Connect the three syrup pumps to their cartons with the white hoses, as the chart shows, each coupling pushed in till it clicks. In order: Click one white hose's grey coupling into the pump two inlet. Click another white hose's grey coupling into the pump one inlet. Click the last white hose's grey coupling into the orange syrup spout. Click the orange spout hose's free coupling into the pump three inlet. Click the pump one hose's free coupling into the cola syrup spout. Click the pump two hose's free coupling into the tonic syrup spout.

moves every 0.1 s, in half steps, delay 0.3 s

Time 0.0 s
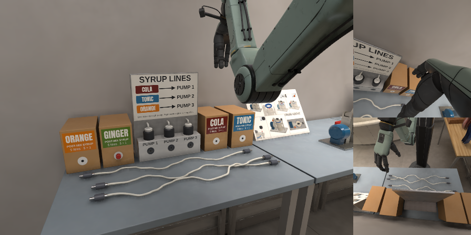C515 R546502462500600500511500599115t519487648i527625649m505626650r484626645e554515382

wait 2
Ri501500500m501500500r500488501
Ri502500500m502500500r500451492
Ri503500500m502500500r502429465
Rm502500500r503439437
Rr503471444
hold
Rr500500491
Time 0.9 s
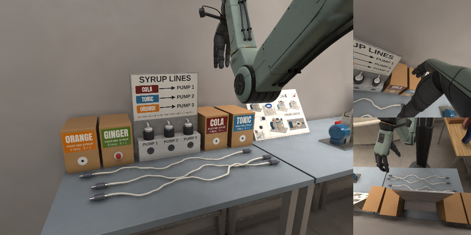C515 R546502462500600500510500599115t519487648i529625649m507626650r483578637e554515382

Ri500499500
R500504496504500500500t500504501i500494501m500496500
R503510492512502503500t500507501i500491501m500493500
R503526486522504504500t500510501i500489500m500490500
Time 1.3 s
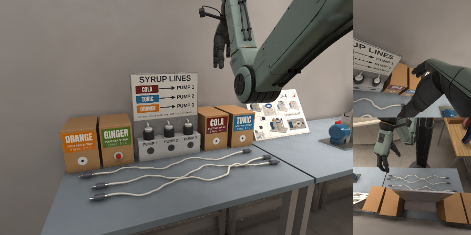C515 R546502462500600500510500599115t519487647i530625649m508626650r486549581e554515382

R506546477529504507500t500510500i500489500m500489500
R507560471529506507500t500510500i500489500m500489500
R509566469527506507500t500511500i501490500m500489500
R507572467523506506500t500511500i500489500m500489500
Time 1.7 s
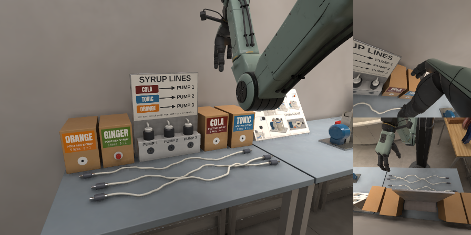C515 R546505461498600509512491599104t520494649i530615650m508619650r487548580e555521377

R507582467520508506500t500512500i500489500m500489500
R509592465514510505500t500511500i500489500m500489500
R509594465506512505500t500510500i500489500m500489500
R509594467502512504500t500510500i500489500m500489500
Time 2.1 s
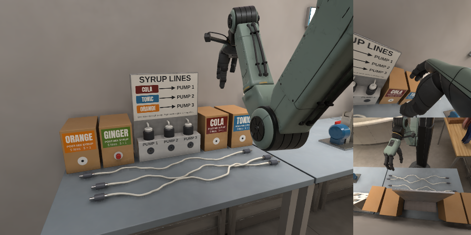C515 R548519455494595530517472594077t520507649i531602650m508605650r487548580e559539354

R509594469500510504500t500509500i500495500m500489500
R509596469498510504500t500509500i500495500m500495500
R507594469498512504500t500508500i500496500m500495500
R509592469498512502500t500503500m500496500
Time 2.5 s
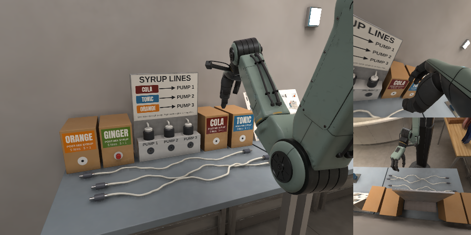C515 R550539448493593536526467591051t520520649i531588650m508591650r487548580e561548332

R509592467500512502500t500499500i500499500m500499500
R509590467500512504500t500505499i500496499m500497499r500500498
R510586463497510506500t500501500i500499500m500499500r500500499
R510574461497510506500t500505499i500497499m500497499
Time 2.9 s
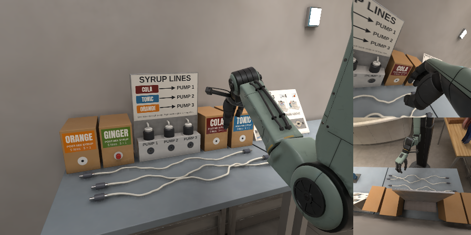C515 R552560441494593535534469589035t520529649i531582650m508584650r487548580e564552316

R512550461499508506500t501510498i500496499m500494499r500500497
R509524467500506504500t500499500i500502500m501500500r500500501
R506508480i500503501
Rt499494501m500504501
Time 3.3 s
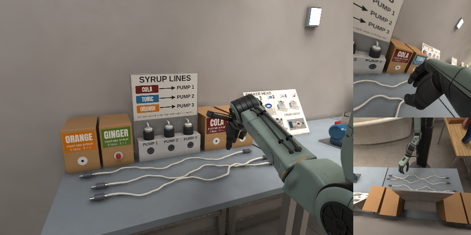C515 R554577434493594534542471586031t520531648i531580650m508582650r487549579e566552303

hold
hold
hold
B501500505
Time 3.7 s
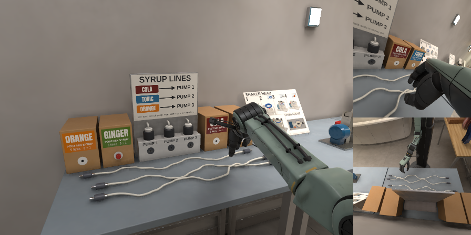C515 R555582429492593535546473585031t520531648i531581650m509581649r487548580e567552298

B503500512
B504500520
R498502502 B506500528
B507500536
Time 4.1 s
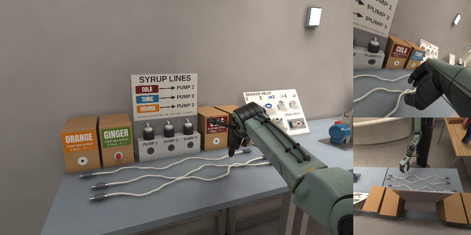C515 R555582429492594534545473585032t519531648i531582650m508582650r487548580e567552299

R498500500 B509500542
B510500548
B511501553
B512501558
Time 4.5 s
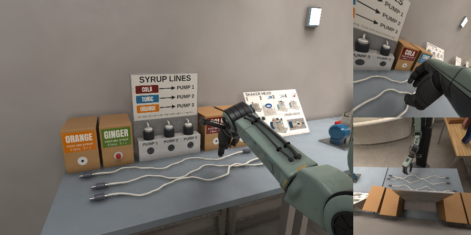C515 R543582430489594534538473588032t519531648i531582650m508582650r487548580e566552301

R498500500 B513501560
B513501563
B513501565
B514501566
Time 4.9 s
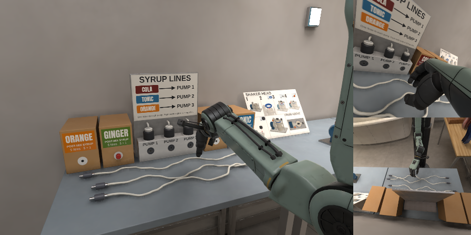C515 R520582430484594531523473593032t519531648i531582650m508582650r487548580e564552306

B514501566
B514501565
B513501563
B512501559
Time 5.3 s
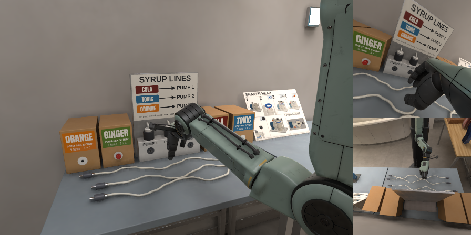C515 R492582424478594528504473596032t519531648i531582650m508582650r487548580e559552312

B512501555
B511501550
B509501545
B508501538
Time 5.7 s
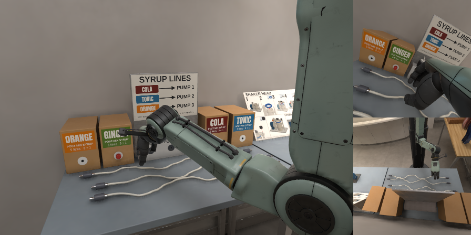C515 R466582413473594523486473595032t519531648i531582650m508582650r487548580e554552316

R502498500 B507500532
B505500525
R502500500 B503500517
R502500500 B502500509
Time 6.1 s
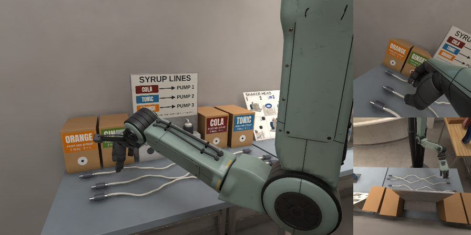C515 R451582404471594519474473593032t519531648i531582650m508582650r487548580e550552319

hold
hold
hold
R502516498496502502500
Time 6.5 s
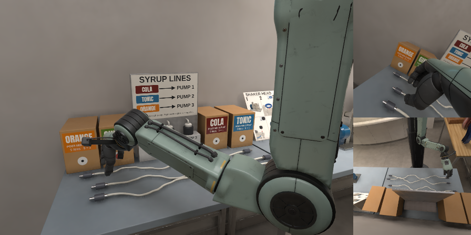C515 R443582398469594517468473591032t519531648i531582650m508582650r487548580e548552320

R503534494490504503500
R505550492485506505500
R507556491485508505500
R507550491487508505500
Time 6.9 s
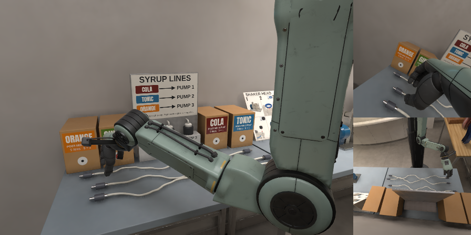C515 R443583398469594516468474591032t519531648i531582650m508582650r487548580e548552319

R505536494490506503500
R502518498
hold
hold
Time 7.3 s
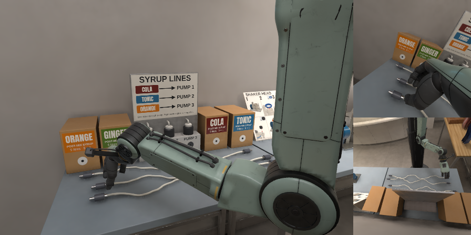C515 R444594395466594508474482595032t519531648i531582650m508582650r487548580e549552319

hold
hold
R488508499496500500500
R474516497492500499500
R470524497490500497500
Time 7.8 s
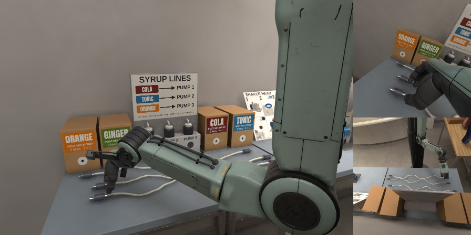C515 R445596395466594506475485596032t519531648i531582650m508582650r487548580e549552319

R474528497490498497500
R484532496490498499500
R494530499492500499500
R500526500
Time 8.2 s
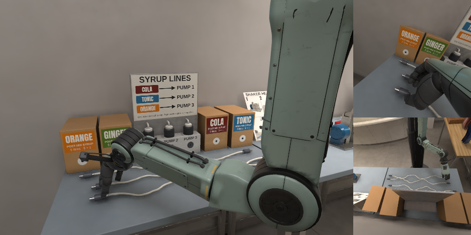C515 R440601394468595501474491596032t519531648i531582650m508582650r487548580e545552321

R500518500498500500500
R500514498
hold
hold
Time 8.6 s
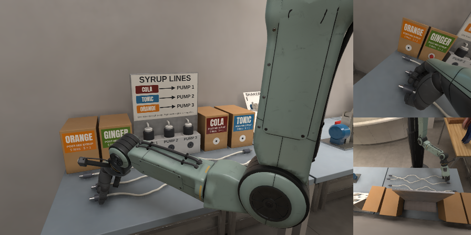C515 R438606394468595497474495596032t519531648i531582650m508581649r487548580e542552323

Rt500503501i500496500m500499502
Rt500506500i500492500m500495501
Rt500510500i500494500m500492501
R500514498t500506500i500494500m500491501
Rt500504500i500496500m500496501
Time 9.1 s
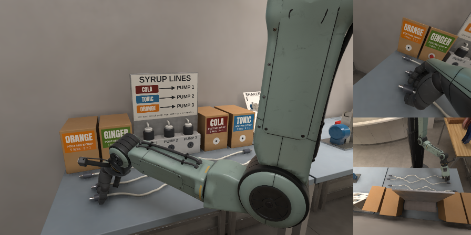C515 R438606394468595497474495596031t520531648i531581650m508581649r487548580e542552323

Rt500498500i500499500m500496501
Rt500505499i500497499m500499500r500500499
Rt501513496i499494497m499495498r500500497
Rt502521494i498490497m499492497r500500496
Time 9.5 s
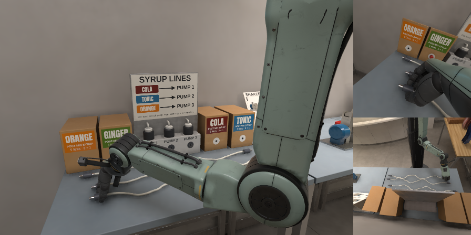C515 R438606395468595497474494596018t519537649i531574651m508575649r487548580e542552323

Rt503521493i498489496m499491497
Rr500500497
Ri498488496r500500497
R502506496r500500497
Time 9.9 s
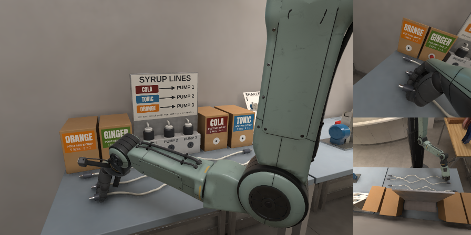C515 R438606394468595497474494596014t519540648i531574650m508574648r487549577e542552323

R502498496r500501497
R504488498498504500500r500501497
R504472500502508500500t502515495i499489497m500493498r500501497
R508464505506514501500t502512496i499491497m500495498r500501497
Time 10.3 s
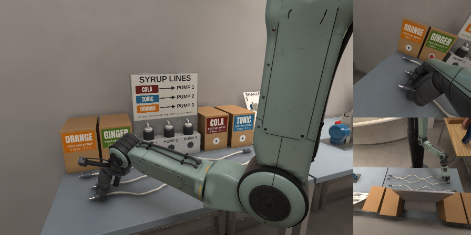C515 R438606394468595497474495596014t519541648i531574650m508574648r487549574e542552323

R511464507508522501500r500501497
R511470507508524501500t502514496i498491497m499494498
R509478507506520501500t503517495i498490497m499493497r500501498
R508486505504514500500t503519494i498489497r500501499
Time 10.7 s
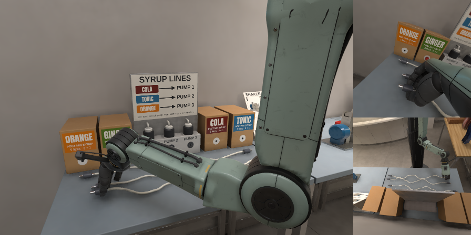C515 R440600395468595502482492598014t519540648i531573650m508573649r486550569e542552323

Rt503517495i498490497
Rt502513496i498491497m500495498
hold
hold
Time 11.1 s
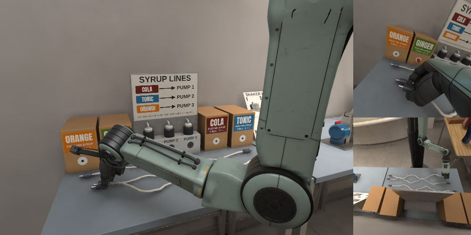C515 R441596396468594510496488599014t519540648i531573650m508573649r486551567e542552323

R513496513500510500500t503518494i498489496m500493497
R530490527500520500500t503519494
R543486536500528498500t503520494i498488496m500492497
R550486543500534498500
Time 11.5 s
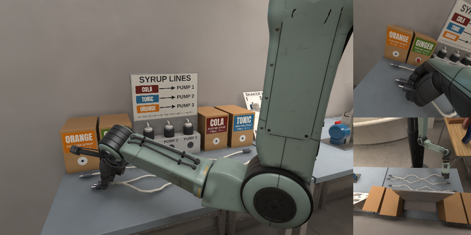C515 R441596396468594510495488599014t519540648i531573650m508573649r486551567e542552323

R552488547500536500500t503521493i498487496m500491497
R554490547500538500500t503524491i498486495m499490496
R558494546498538498500t504527490i498484494m499488495
R558498546498538498500t503529488i498483494m499487494
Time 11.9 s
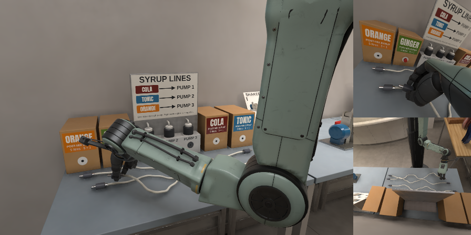C515 R451593406471594517519488598014t519540648i530573650m508573649r486551567e541552323

R558498546498538500500
R558500546496538500500
R558502546496538500500
R558502546498536502500
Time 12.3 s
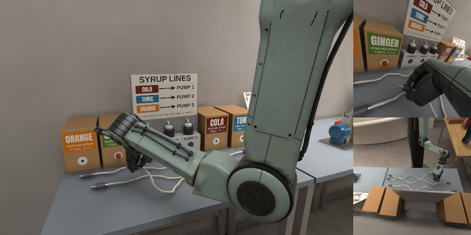C515 R464592416477594523546490588013t519541648i531573650m508572649r486551567e538552326

R558502544498536502500
R558500544496538502500
R558502544496538502500
R556502546498536502500
